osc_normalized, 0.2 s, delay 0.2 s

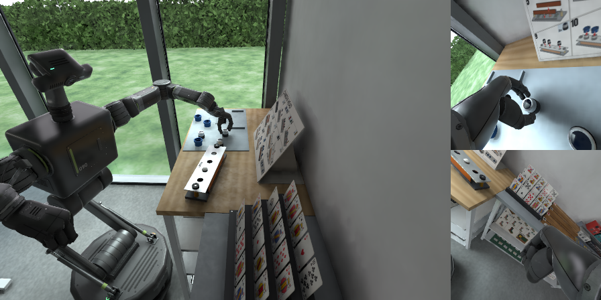R 343 -306 167, 0 0 -100, 94 33 0, 0, tips 21 44 80, 17 48 125, 6 43 74, -10 40 66, -22 39 59. L 449 547 45, 0 0 -100, -49 -87 0, 37, tips 15 -21 125, 24 -72 125, 7 -74 125, -10 -40 66, -21 -39 59. Base. Camera 837 -506 654, -29 78 -55, 94 33 -3

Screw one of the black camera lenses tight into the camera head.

[0.000, 0.000, 0.000, 0.000, 0.000, 0.000, 1.00, 0.000, 0.000, 0.000, 0.000, 0.000, 0.000, 0.000, 0.000, 0.000, 0.000, 0.000, 0.000, 0.000, 0.000, 0.000, 0.000, 0.001, -0.002, 0.000, 0.000, 0.000, 0.51, 0.000, -0.013, 0.000, 0.000, 0.009, 0.000, 0.000, 0.020, 0.000, 0.000, 0.000, 0.000, 0.000, 0.000, 0.000, 0.000, 0.000, 0.000]
